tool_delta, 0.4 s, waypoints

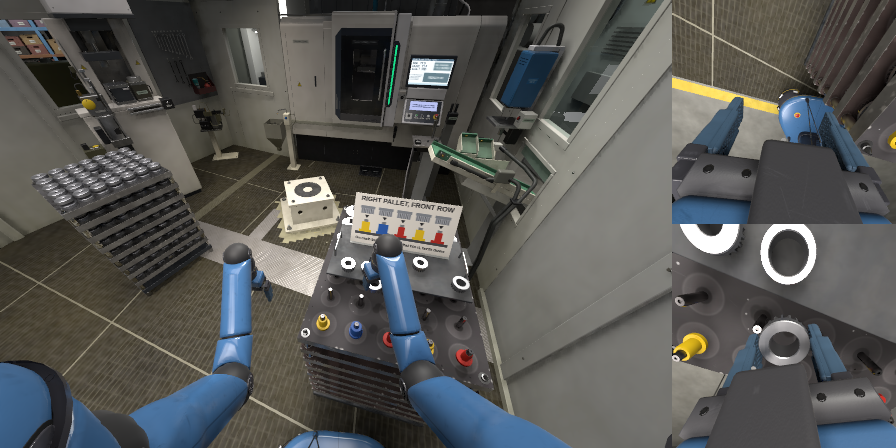R 136 684 446, -3 99 13, 95 -1 32, 57. L -289 733 426, 0 100 0, 100 0 -7, 94. Base. Camera 911, 0 67 74, 100 0 0

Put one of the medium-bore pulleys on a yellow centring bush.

R480351507503499481486 L500500500
